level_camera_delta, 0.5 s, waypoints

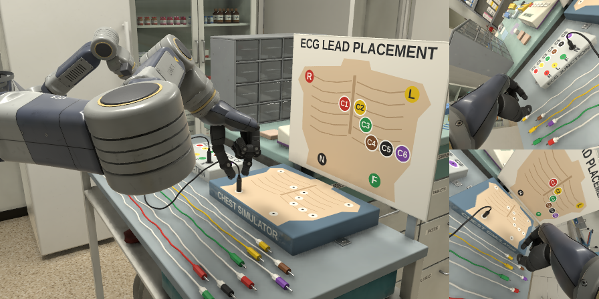R 23 276 721, 12 98 -16, 87 -3 48, 5, tips 15 33 124, 15 62 126, 7 44 74, -10 40 66, -21 39 60. L -220 276 1173, -10 98 18, -89 -1 -45, 5, tips 15 -32 124, 16 -61 125, 6 -43 74, -10 -40 66, -21 -39 60. Base. Camera 422, 0 31 95, 100 1 0

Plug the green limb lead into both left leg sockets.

R489537435457501475499t500500500i500500499m500500500r500500500l500500500 L405521553545494521501t500501500i500499500m500500500r500500500l501500500 B500500500
